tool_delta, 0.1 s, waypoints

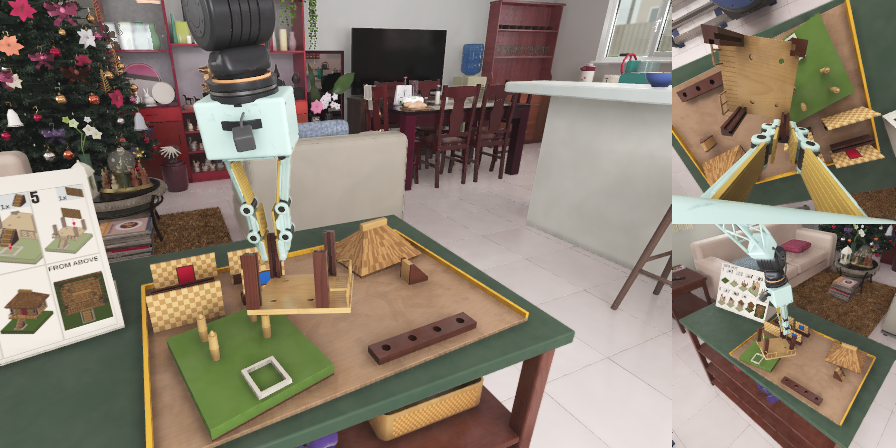R -106 273 567, 7 99 13, -100 6 6, 15. Base. Camera 435, 0 39 92, 100 1 0

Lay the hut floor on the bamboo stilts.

R498511499506496529485 B500500500
